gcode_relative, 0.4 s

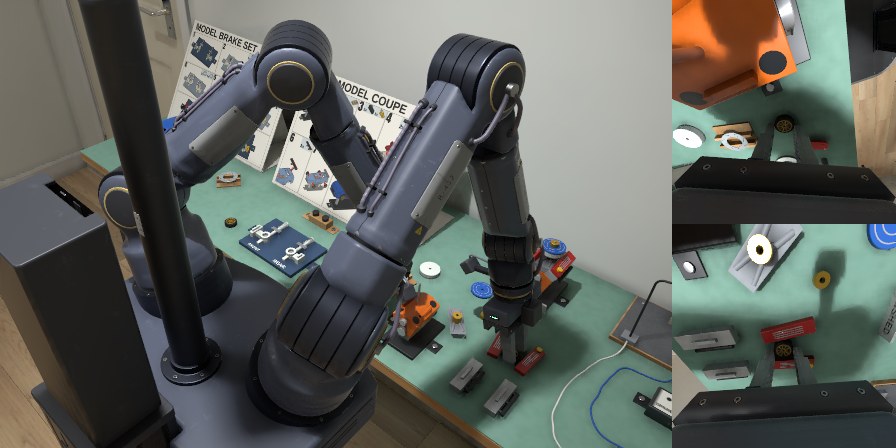R 405 -323 23, -1 -26 -97, 100 -5 0, 27. L 339 -52 23, 12 23 -96, -89 46 0, 27. Base. Camera -289 -521 807, 59 52 -62, 67 -74 1

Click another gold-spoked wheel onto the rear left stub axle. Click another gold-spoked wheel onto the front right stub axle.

T1 G91 G1 X0.0 Y10.3 Z36.4 A2.0 B-0.2 C0.5 S16.2
T2 G91 G1 X-3.6 Y-4.6 Z37.5 A-1.8 B0.8 C0.7 S16.0
